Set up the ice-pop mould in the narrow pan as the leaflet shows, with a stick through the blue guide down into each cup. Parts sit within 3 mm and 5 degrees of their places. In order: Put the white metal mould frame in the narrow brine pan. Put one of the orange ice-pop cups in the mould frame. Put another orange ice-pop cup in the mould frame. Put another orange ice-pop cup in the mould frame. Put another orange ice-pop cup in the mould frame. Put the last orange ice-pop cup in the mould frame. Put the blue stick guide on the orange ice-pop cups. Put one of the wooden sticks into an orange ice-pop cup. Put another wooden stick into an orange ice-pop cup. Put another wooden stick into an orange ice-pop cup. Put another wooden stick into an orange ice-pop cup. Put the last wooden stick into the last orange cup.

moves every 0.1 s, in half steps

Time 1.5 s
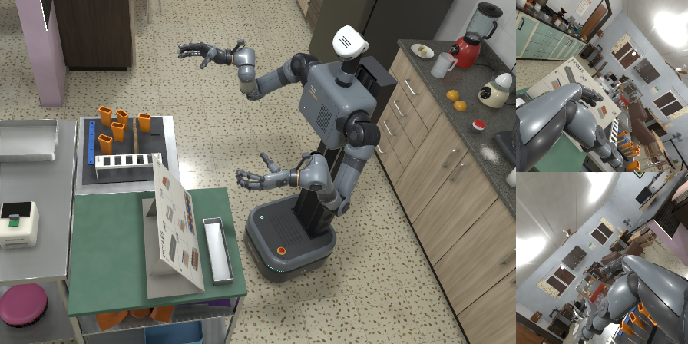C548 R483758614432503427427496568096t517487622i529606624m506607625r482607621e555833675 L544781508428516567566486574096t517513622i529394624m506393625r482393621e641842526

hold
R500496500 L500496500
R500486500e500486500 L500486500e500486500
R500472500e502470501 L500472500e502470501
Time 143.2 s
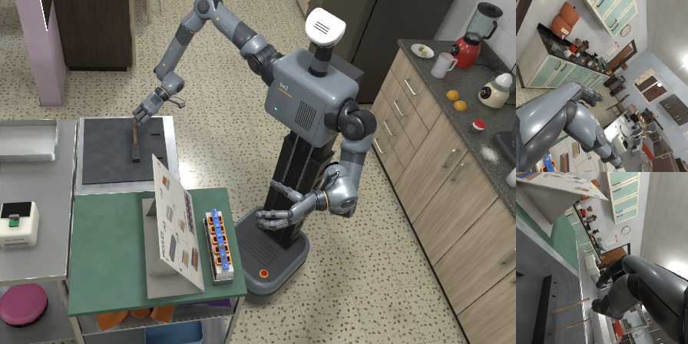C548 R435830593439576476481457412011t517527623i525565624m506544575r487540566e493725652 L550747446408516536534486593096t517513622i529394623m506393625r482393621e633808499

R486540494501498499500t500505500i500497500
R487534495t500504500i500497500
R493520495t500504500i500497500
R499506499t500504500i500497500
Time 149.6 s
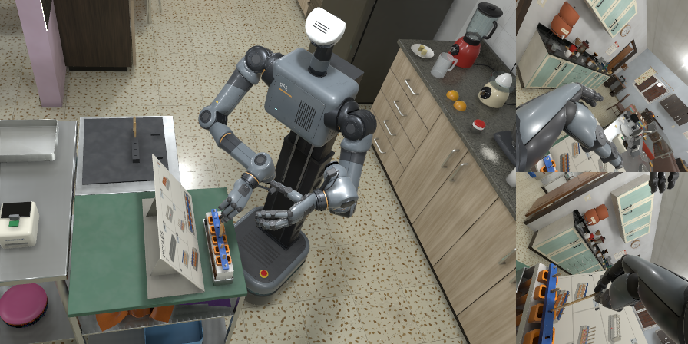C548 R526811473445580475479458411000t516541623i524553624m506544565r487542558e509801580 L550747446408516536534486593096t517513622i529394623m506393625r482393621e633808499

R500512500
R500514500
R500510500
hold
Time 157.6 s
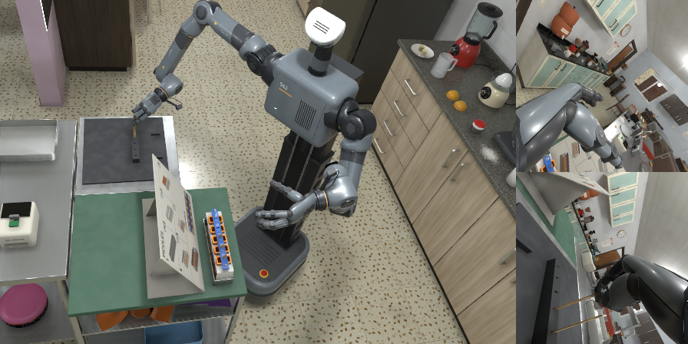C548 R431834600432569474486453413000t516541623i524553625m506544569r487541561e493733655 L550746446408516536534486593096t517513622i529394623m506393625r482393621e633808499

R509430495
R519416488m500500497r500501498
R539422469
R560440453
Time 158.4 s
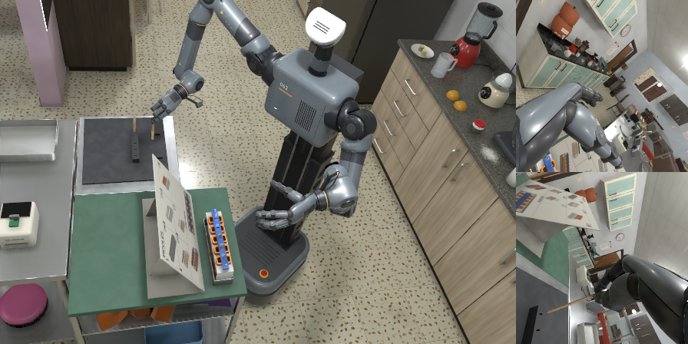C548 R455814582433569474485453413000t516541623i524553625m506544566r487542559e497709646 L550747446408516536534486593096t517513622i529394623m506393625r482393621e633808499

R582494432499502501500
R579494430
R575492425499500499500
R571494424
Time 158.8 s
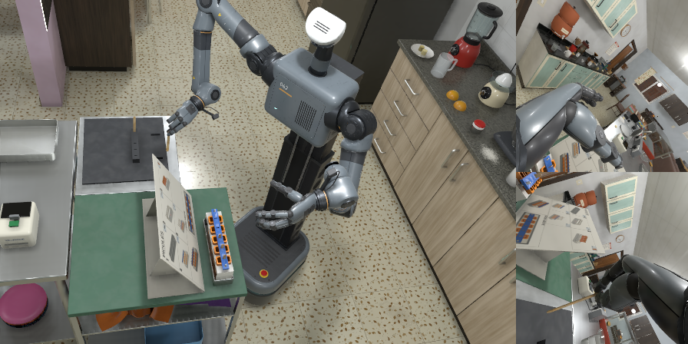C548 R472812566432569475484453413000t516541623i524553625m506544566r487542559e495716650 L551747446408516536534486593096t517513622i529394623m506393625r482393621e633808499

R570494422499500499500
R567494419
R564492416500502500500
R563492415
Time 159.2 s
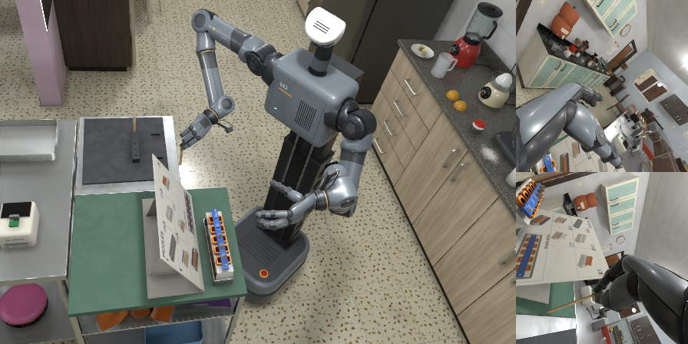C548 R486811548433570475483453414000t516541623i524553625m506544566r487542559e492744656 L550746446408517536534486593096t517513622i529394623m506393625r482393621e633808499

R560494412500500500500e500666470
R559494410e502654438
R557494409499500499500e507638417
R557492409e512622401
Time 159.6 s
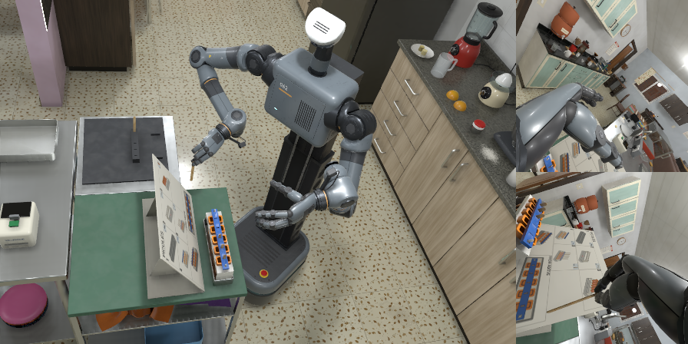C548 R498809528433570475482452414000t516541623i524553625m506544566r487542559e493778644 L550746446408517536534486593096t517513622i529394623m506393625r482393621e633808499

R559492410e517602392
R559492410e523584386
R559492410499500499500t503506499i500493498m500501499r500501499e527566382
R557492412e531550384
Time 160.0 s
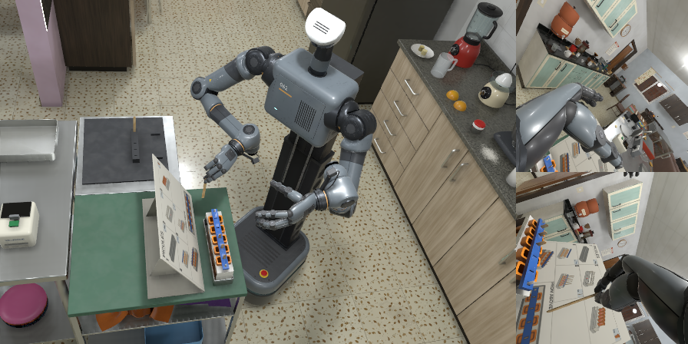C548 R511808508433570475482452414000t517541623i524553625m506544565r487542558e498797619 L550746446408516536534486593096t517513622i529394623m506393625r482393621e633808499

R556492410499500499500e537538387
R556492410e540526390
R554492414499500499500e541516397
R551496423e540508411
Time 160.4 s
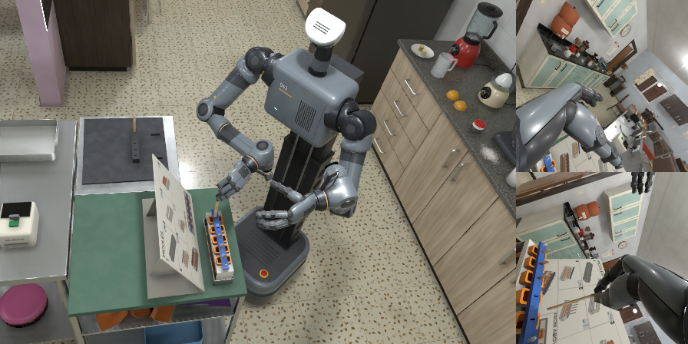C548 R523806489433570476481452414000t517540624i524553625m506545565r487542558e506804594 L550747446408516536534486593096t517513622i529394623m506393625r482393621e633808499

R536510445e531502442
R518520470
R506516489499500499500
hold
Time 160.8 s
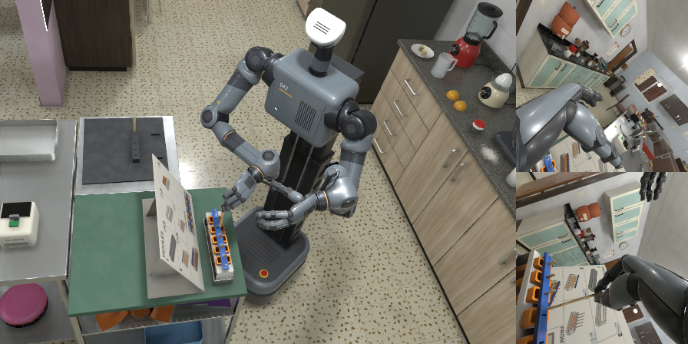C548 R527809483433570476480452415000t517540624i524553625m506545565r487542558e511804586 L550747446408516536534486593096t517513622i529394623m506393625r482393621e633808499

hold
hold
R496500498504496499500
R492500497507492499500
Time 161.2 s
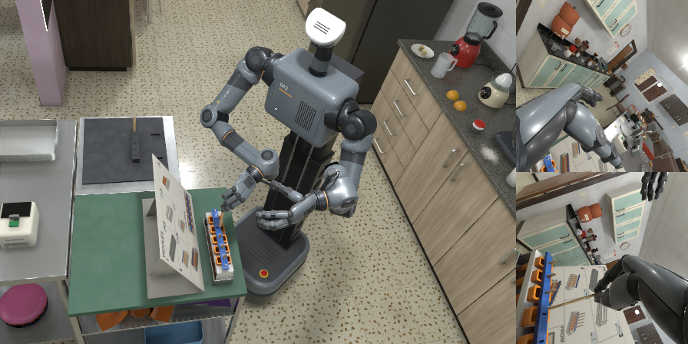C548 R527809483434571476481453414000t517540624i524553625m506545565r487542558e510804586 L551747446408516536534486593096t517513622i529394623m506393625r482393621e633808499

R490500498507490499500
R490500498509492498500
hold
hold
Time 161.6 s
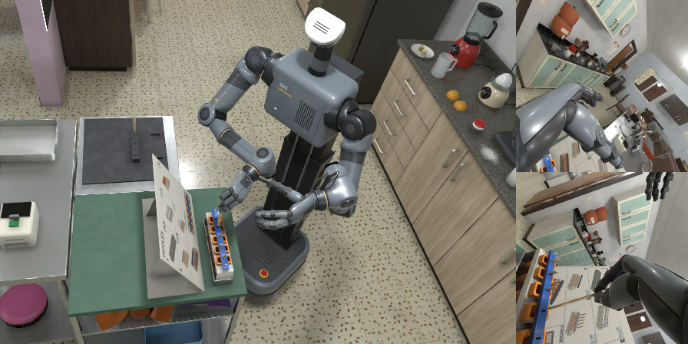C548 R525809482436573476485458411000t517540624i524553625m506545565r487542558e508803587 L550746446408516536534486593096t517513622i529394623m506393625r482393621e633808499

hold
R497504500
R497508500
R497510500
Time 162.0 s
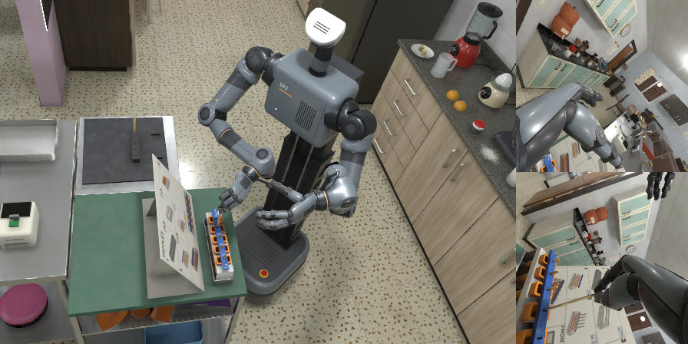C548 R524810482436573476485458411000t517540624i524553625m506545565r487542558e508803588 L550747446408516536534486593096t517513622i529394623m506393625r482393621e633808499

R500512500
R500514500
R500514500
hold
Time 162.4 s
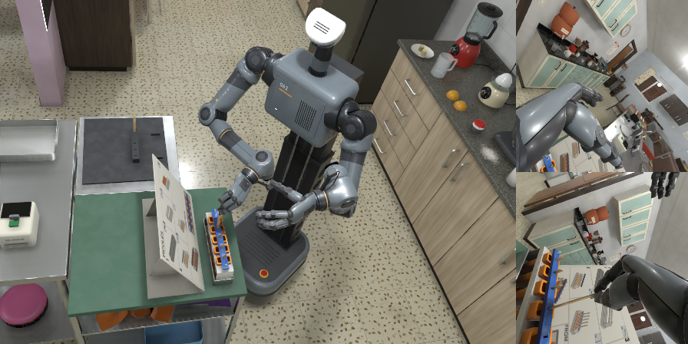C548 R524813482436573476485458411000t517540624i524553625m506545565r487542558e508804588 L550747446408516536534486593096t517513622i529394623m506393625r482393621e633808499

hold
R500500500
hold
R501504501
R501520501
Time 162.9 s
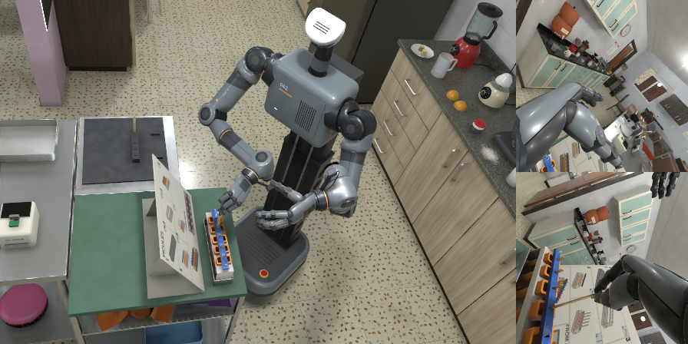C548 R525814482436573476485458411000t517540624i524553625m506545565r487542558e509804589 L550747446408516536534486593096t517513622i529394623m506393625r482393621e633808499

R500542500501500501500
R500558500e500502508
R501564501499498501500
R500558500
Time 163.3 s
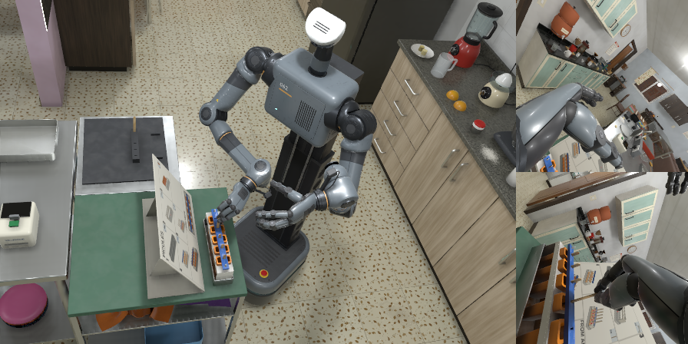C548 R525826482435572476486457411000t517540624i524553625m506545565r487542558e509805591 L550747446408516536534486593096t517513622i529394623m506393625r482393621e633808499

R500548500
R503528500
hold
Rt501506497
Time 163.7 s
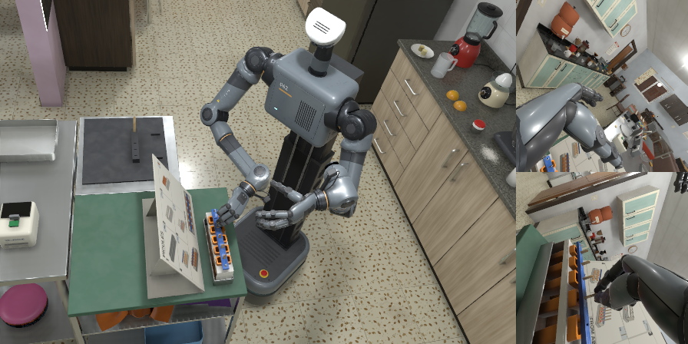C548 R525831482435572475487457411000t517540624i524553625m506545565r487542558e510805591 L550747446408516536534486593096t517513622i529394623m506393625r482393621e633808499

hold
R499498501501500501500t501505498i500495498
R499500501t501502500i500499499
R500502500t500500501i500501500
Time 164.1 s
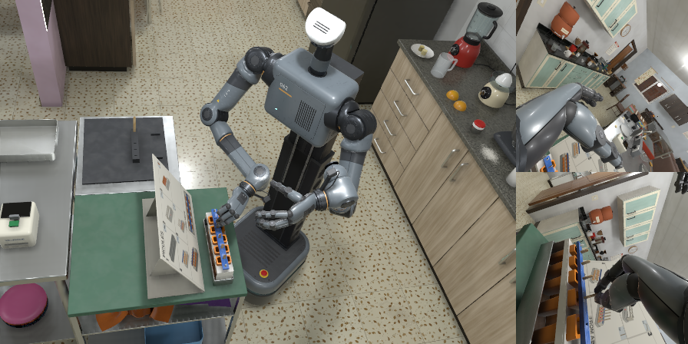C548 R525831482435572476487458410000t516540624i524553625m506545565r487542558e510805591 L550747446408516536534486593096t517513622i529394623m506393625r482393621e633808499

Rt501499500i500502500
Rt501498500i500502500
Rt500497500i500502500
Rt500494500i500505500m500500502r500499501
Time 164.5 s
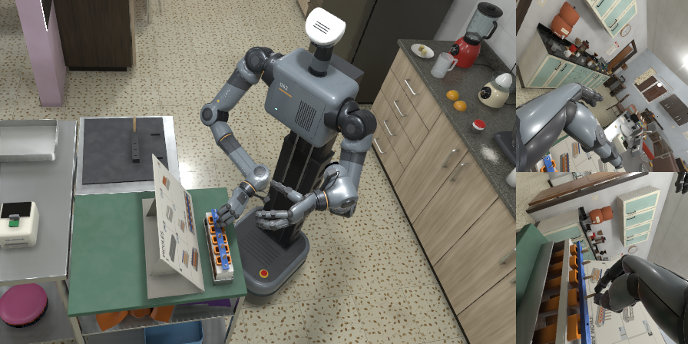C548 R525832482435572476487458410000t517538624i524555625m506545565r487542558e510805591 L550747446408516536534486593096t517513622i529394623m506393625r482393621e633808499

Rt500490500i501510500m500499505r500499504
R500496500t500490500i501510500m500499507r500498506
R500476500m500500506r500499506
R495460507m500500505r500499505
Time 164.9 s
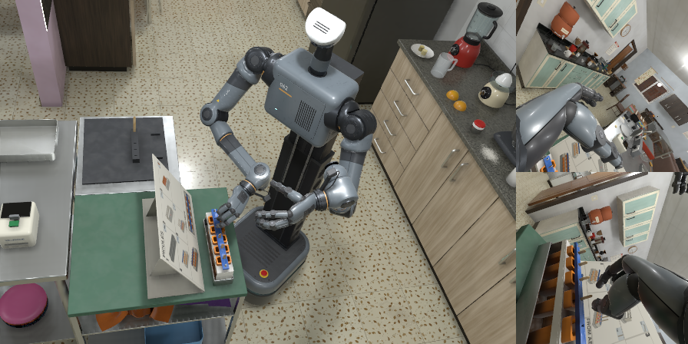C548 R525828482435572476487458410011t517527624i525566625m506544572r487540564e510805591 L550747446408516536534486593096t517513622i529394623m506393625r482393621e633808499

R476466536e472490531
R455484566e458486566
R439494584499502501500e455480590
R436498589e458472599
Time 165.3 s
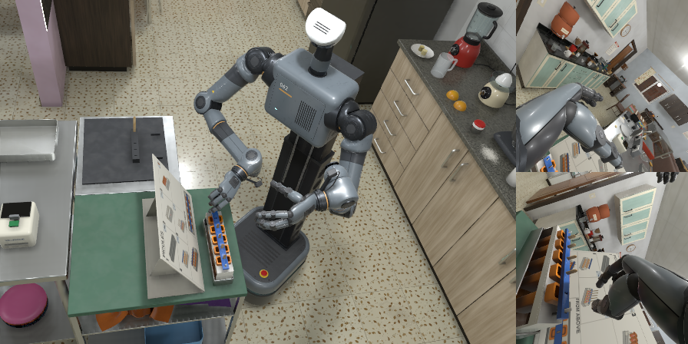C548 R515825497435572476487457411012t516526624i525566625m506544574r487540566e502802604 L550746446408516536534486593096t517513622i529394623m506393625r482393621e633808499

R437502591e461462602
R438502590499500501500e465452603
R437500588e469442602
R436500589500502503500e474430598
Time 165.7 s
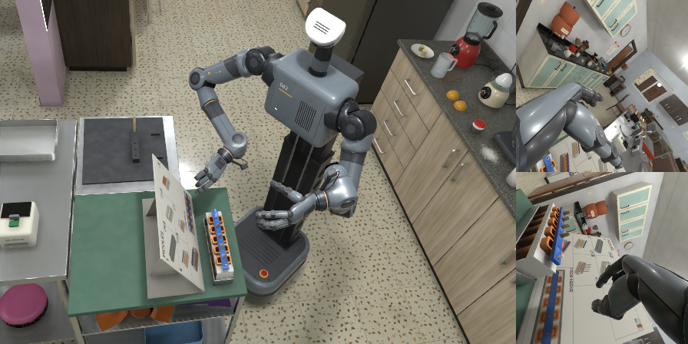C548 R501825516434571475487456411012t516526624i525566625m506544574r487540566e495792627 L550747446408516536534486593096t517513622i529394623m506393625r482393621e633808499

R436502589500502503500e479420593
R436500589e485408587
R436500589499502501500e490400577
R436500589e493390566
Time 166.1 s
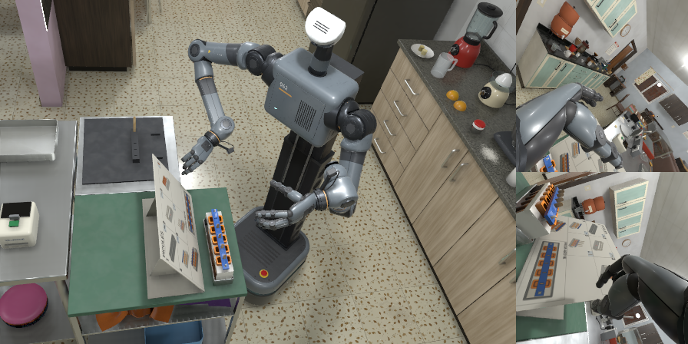C548 R487825536433570475486455412012t516526624i525566625m506544574r487540566e491772646 L550746446408516536534486593096t517513622i529394623m506393625r482393621e633808499

R437500588499500501500e498386551
R436502587e500384535
R434502588499502501500
R436500589499502501500
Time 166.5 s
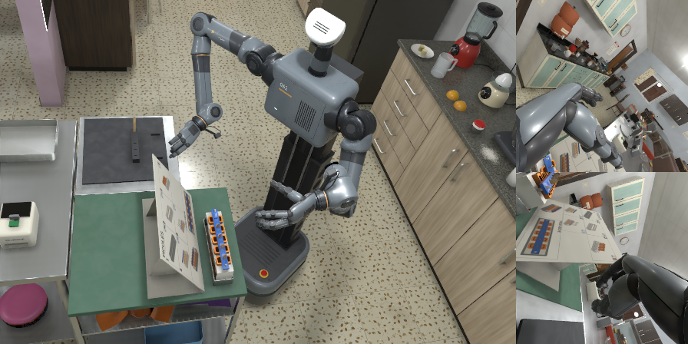C548 R473825556433569474486454412012t516526624i525566625m506544574r487540566e491747654 L550747446408516536534486593096t517513622i529394623m506393625r482393621e633808499

R436500589
R436500589
R436500589499502501500
R436500589
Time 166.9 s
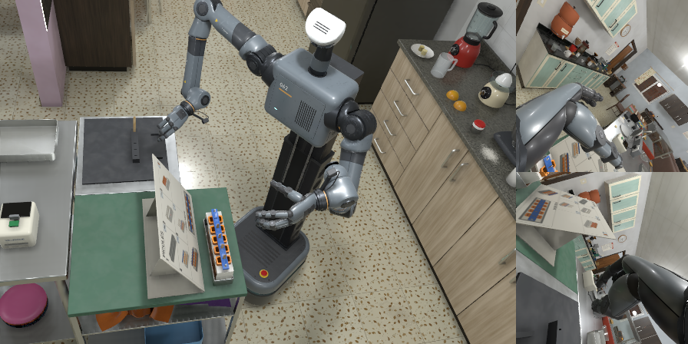C548 R459825576432569474486454412012t516526624i525566625m506544574r487540566e493727653 L550747446408516536534486593096t517513622i529394623m506393625r482393621e633808499

R434500588
R437500588499500501500
R437500588
R437500588500502503500
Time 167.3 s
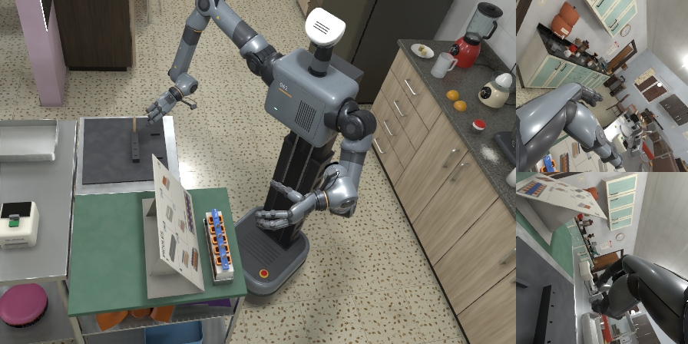C548 R445825595431568474487453413012t516526624i525566625m506544574r487540566e494720652 L550747446408516536534486593096t517513622i529394623m506393625r482393621e633808499

R439502587
R442502578
R455514555
R471524527
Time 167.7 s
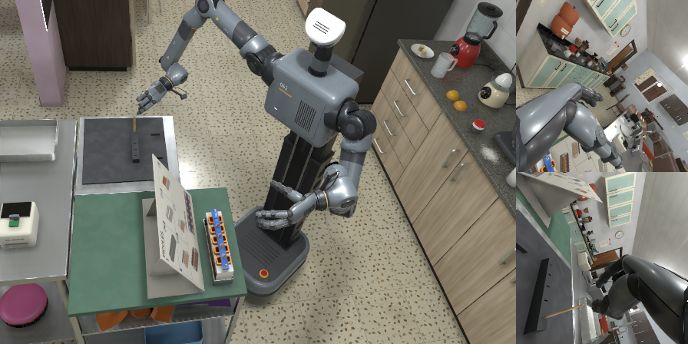C548 R434827610431568474487453413012t516526624i525566625m506544574r487540566e494722652 L550746446408516536534486593096t517513622i529394623m506393625r482393621e633808499

R486518508
R496504501
hold
hold
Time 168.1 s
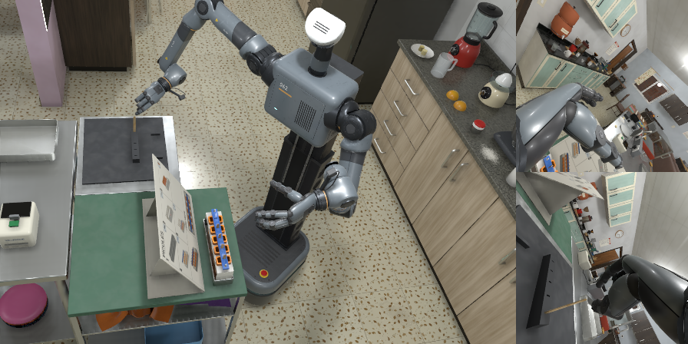C548 R433829610431567474486453413012t516526624i525566625m506544574r487540566e494725653 L550747446408516536534486593096t517513622i529394623m506393625r482393621e633808499

hold
hold
R492518497499500499500t500507500i499495500
R486534494
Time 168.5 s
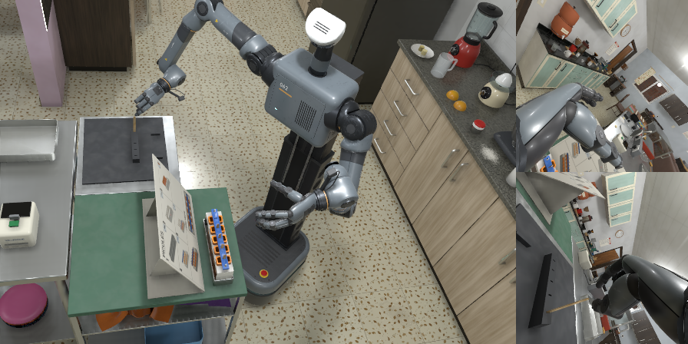C548 R432831610431568474486453413008t516529624i525564625m506544574r487540566e494726654 L551747446408516536534486593096t517513622i529394623m506393625r482393621e633808499

R483540494t500507500i499495500
R485536495t500506500i499494500
R490522495t500505500
R497506497501500499500t500505500i499494500
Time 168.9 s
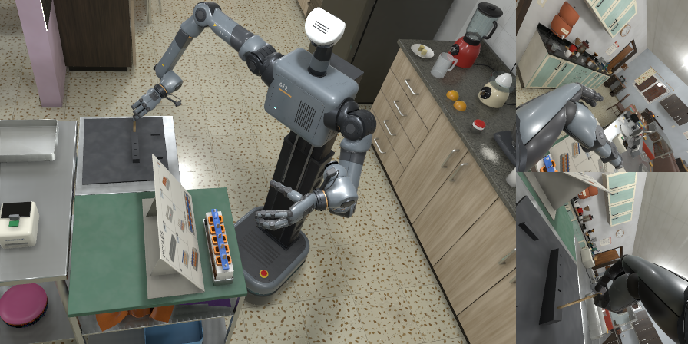C548 R429838609431568474486452413000t517537624i524557625m506544574r487540566e493735656 L550746446408516536534486593096t517513622i529394623m506393625r482393621e633808499

R501498499t500506500i499494500
Ri499494500
Rt501504498i500495498
Rt501507497i499492496m500500497r500500498
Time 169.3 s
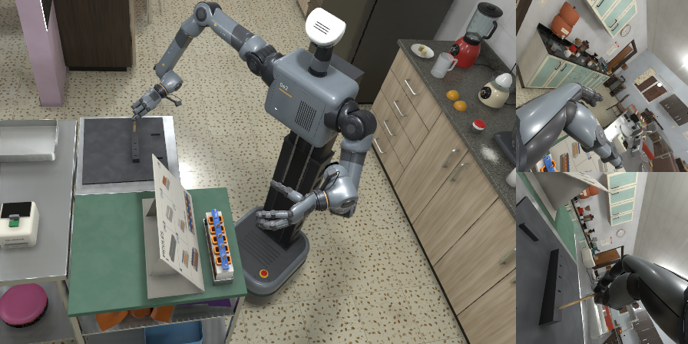C548 R430837608432568474486453413000t516540624i524553625m506544574r487540566e493734656 L550747446408516536534486593096t517513622i529394623m506393625r482393621e633808499

Rr500500497
Rt501508498i499494498m500500497
Rt502507498m500500497r500500497
Rm500500497r500500497
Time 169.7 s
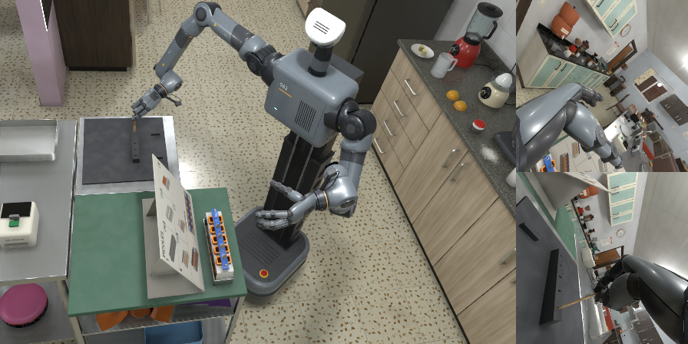C548 R430837609432568474486453413000t516541623i524553625m506544571r487540563e493734656 L550747446408516536534486593096t517513622i529394623m506393625r482393621e633808499

hold
Ri499493497m500500497r500500497
R500496500
R500478500
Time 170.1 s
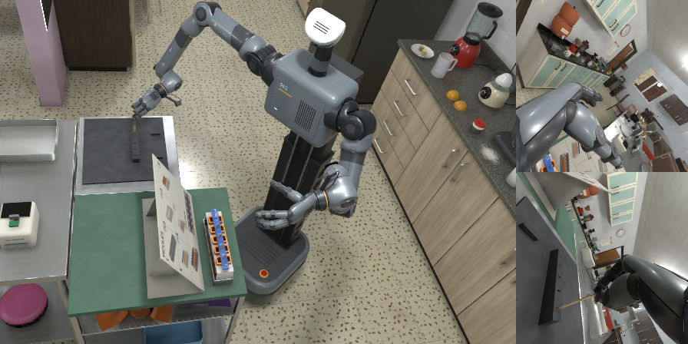C548 R430836609432568474486453413000t516541623i524553625m506544567r487540559e493734656 L550747446408516536534486593096t517513622i529394623m506393625r482393621e633808499

R503458497m500501498r500501499
R509442492
R518436481
R537448458r500501499
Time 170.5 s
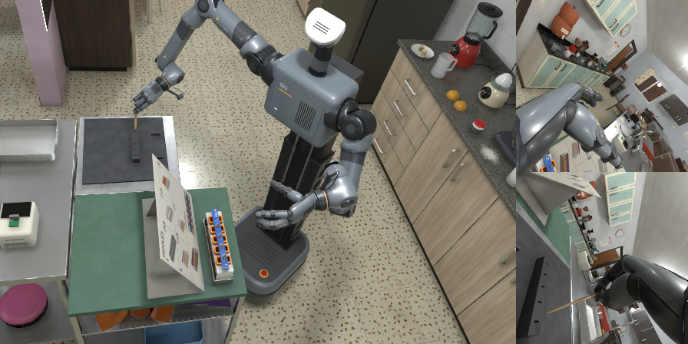C548 R432824606431568475486453413000t516541623i524553625m506545565r487541559e494722652 L550746446408516536534486593096t517513622i529394623m506393625r482393621e633808499

R555464436497500500500
R562476423
R566480418
R568482418
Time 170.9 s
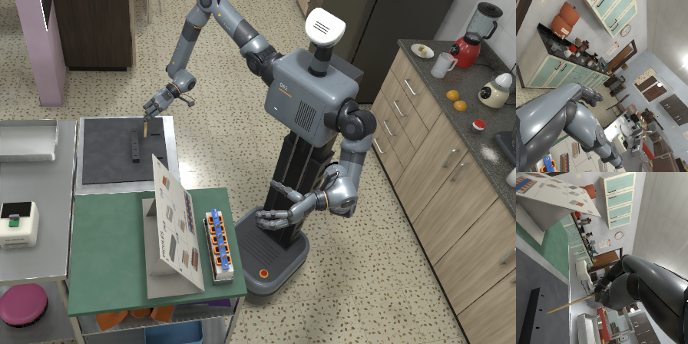C548 R446819588432568474485452413000t516541623i524553625m506545565r487542558e495715650 L550747446408516536534486593096t517513622i529394623m506393625r482393621e633808499

R568482421499500499500
R567482419
R568484418
R568484418499498499500
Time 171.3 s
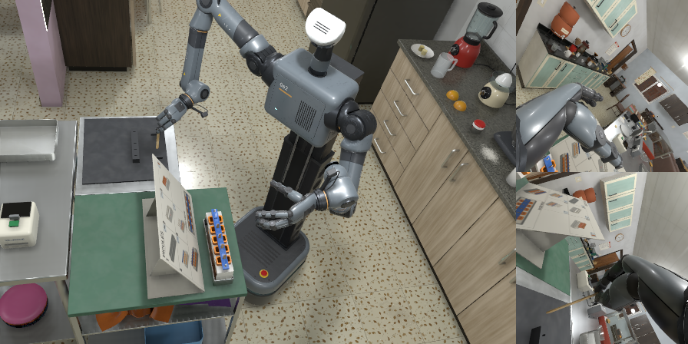C548 R461815570432569474485452413000t516541623i524553625m506545565r487542558e495717650 L550747446408516536534486593096t517513622i529394623m506393625r482393621e633808499

R567482419
R567482419
R568482421
R568482421
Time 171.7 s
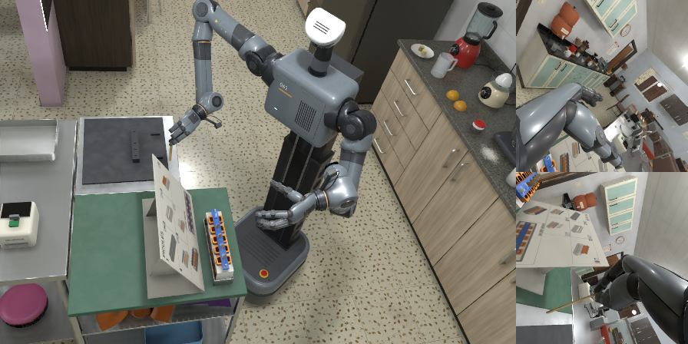C548 R474812555433569473485452414000t516541623i524553625m506545565r487542558e492730653 L550747446408516536534486593096t517513622i529394623m506393625r482393621e633808499

R567482419499500499500
R567482419e487636482
R567484419e487638460
R568482418e494638440
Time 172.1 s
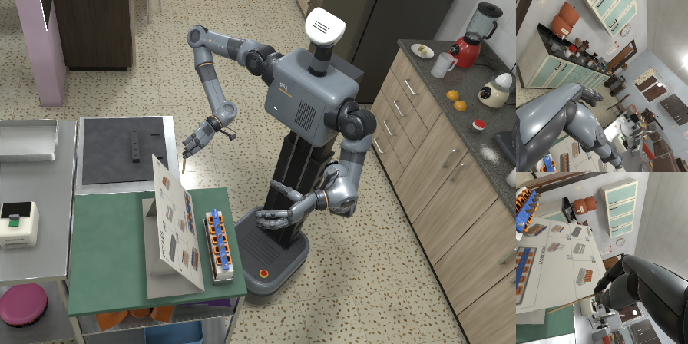C548 R488808537433569473484451414000t516541623i524553625m506545565r487542558e489759650 L550746446408517536534486593096t517513622i529394623m506393625r482393621e633808499

R568482418e500632421
R568482418e507618404
R568482418499500499500e511600391
R570482419e517584383
